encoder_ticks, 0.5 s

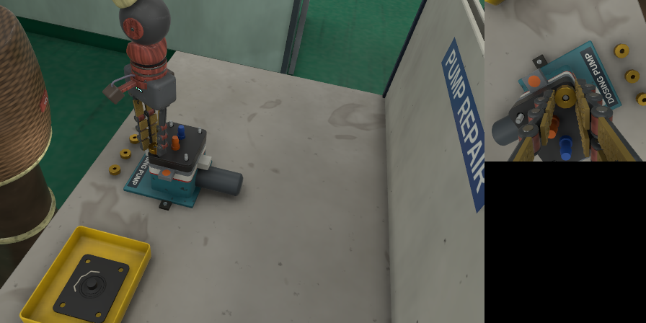R joints 26 16 40 97 1 27 -69, 479 -216 150, 0 0 -100, -67 74 0, 25. Torso joints 365. Camera 524 -852 737, 16 69 -71, 99 -13 10
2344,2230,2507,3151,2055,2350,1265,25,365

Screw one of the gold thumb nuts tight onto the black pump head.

2344,2231,2506,3150,2053,2351,1642,14,365
